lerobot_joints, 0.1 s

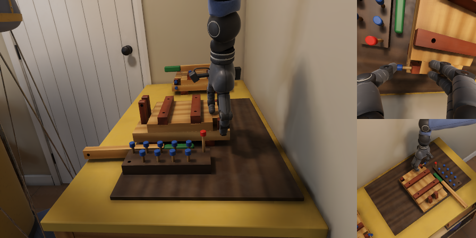R joints 71 48 -92 81 -63 0 38, 816 -349 107, 3 23 -97, 12 97 23, 77, tips 0 -59 176, 15 42 177, -15 41 177. Torso joints 923. Base. Camera 606 -980 394, 12 91 -40, 98 -17 -8
{"j1.pos": 71.2, "j2.pos": 48.1, "j3.pos": -92.3, "j4.pos": 81.5, "j5.pos": -63.3, "j6.pos": 0.2, "j7.pos": 38.4, "grip.pos": 51, "thumb_x.pos": 0.0, "thumb_y.pos": -58.5, "thumb_z.pos": 176.3, "index_x.pos": 15.2, "index_y.pos": 41.6, "index_z.pos": 176.8, "middle_x.pos": -15.2, "middle_y.pos": 41.0, "middle_z.pos": 176.7, "t1.pos": 923.0, "forward.pos": 0.0, "left.pos": 0.0, "turn_left.pos": 0.0}

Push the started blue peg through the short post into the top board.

{"j1.pos": 70.8, "j2.pos": 47.7, "j3.pos": -92.4, "j4.pos": 81.2, "j5.pos": -62.7, "j6.pos": 0.5, "j7.pos": 37.4, "grip.pos": 23, "thumb_x.pos": 0.0, "thumb_y.pos": -29.5, "thumb_z.pos": 173.4, "index_x.pos": 15.2, "index_y.pos": 24.7, "index_z.pos": 174.8, "middle_x.pos": -15.2, "middle_y.pos": 24.0, "middle_z.pos": 174.7, "t1.pos": 922.6, "forward.pos": 0.0, "left.pos": 0.1, "turn_left.pos": 0.0}
